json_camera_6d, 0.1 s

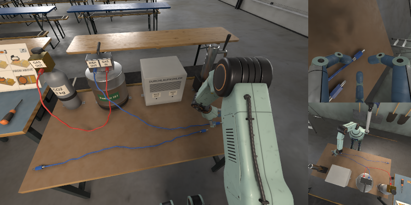R 392 104 840, 62 44 65, 55 35 -76, 43, tips 0 -29 133, 25 15 133, -26 15 133. Base. Head -10 48. Camera 755, 0 -67 -74
{"arm": {"position": [0.392, 0.104, 0.840], "rotation": [0.563, -0.826, 0.020, 0.545, 0.353, -0.760], "gripper": 0.043, "thumb": [0.000, -0.029, 0.133], "index": [0.025, 0.015, 0.133], "middle": [-0.026, 0.015, 0.133]}, "base": [0.000, 0.000, 0.000], "head": [-0.175, 0.837]}

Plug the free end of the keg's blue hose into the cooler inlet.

{"arm": {"position": [0.393, 0.109, 0.839], "rotation": [0.578, -0.816, 0.025, 0.533, 0.354, -0.768], "gripper": 0.043, "thumb": [0.000, -0.029, 0.133], "index": [0.025, 0.015, 0.133], "middle": [-0.026, 0.015, 0.132]}, "base": [0.000, 0.000, 0.000], "head": [-0.175, 0.837]}
